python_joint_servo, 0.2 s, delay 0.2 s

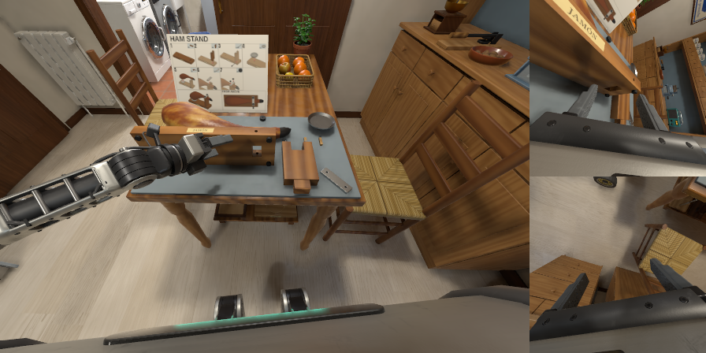R joints 93 122 -78 106 92 -105 -131, 171 -580 1018, 0 0 -100, 91 42 0, 109. L joints 43 54 -66 119 28 -27 -90, 485 83 923, 66 -63 -40, -17 -65 75, 69. Torso joints 403. Base. Head -5 53. Camera 114 -6 1268, 60 -5 -80, -9 -100 0
right.servo_j([1.632, 2.128, -1.363, 1.849, 1.613, -1.830, -2.283])
right.gripper.move(0.109)
left.servo_j([0.753, 0.945, -1.151, 2.069, 0.483, -0.466, -1.567])
left.gripper.move(0.069)
torso.move(0.403)
base.move(0.000, 0.000, 0.000)
head.move(-0.089, 0.925)

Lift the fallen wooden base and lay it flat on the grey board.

left.servo_j([0.977, 0.951, -1.165, 2.038, 0.909, -0.765, -1.456])
